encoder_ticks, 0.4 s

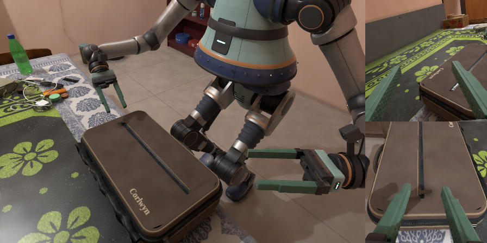R joints 24 31 -17 80 -92 81 -76, 475 -158 185, 9 81 -58, 99 -10 1, 48. L joints -22 37 31 99 -55 62 -92, 409 361 298, 72 -69 -7, -69 -71 -16, 80. Torso joints 180. Camera 710 474 633, -51 -59 -62, -77 64 3
2323,2397,1853,2955,997,2974,1178,48,1793,2466,2399,3175,1428,2759,999,80,180

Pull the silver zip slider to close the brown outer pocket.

2324,2362,1827,2915,975,2941,1151,40,1793,2466,2399,3175,1428,2759,999,80,180
